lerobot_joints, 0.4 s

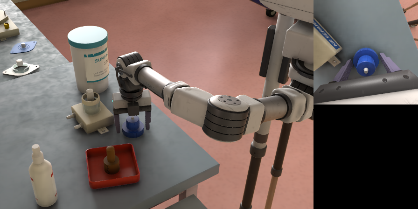R joints 8 106 93 103 75 83 -157, 492 -433 16, -1 -1 -100, -74 68 0, 81. Torso joints 624. Camera 1265 249 845, -64 -49 -59, -61 79 0
{"j1.pos": 7.7, "j2.pos": 105.6, "j3.pos": 92.9, "j4.pos": 102.7, "j5.pos": 75.2, "j6.pos": 83.5, "j7.pos": -156.7, "grip.pos": 74, "t1.pos": 624.2}

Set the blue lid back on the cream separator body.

{"j1.pos": 7.6, "j2.pos": 106.2, "j3.pos": 92.2, "j4.pos": 102.5, "j5.pos": 74.5, "j6.pos": 84.0, "j7.pos": -156.5, "grip.pos": 55, "t1.pos": 624.3}
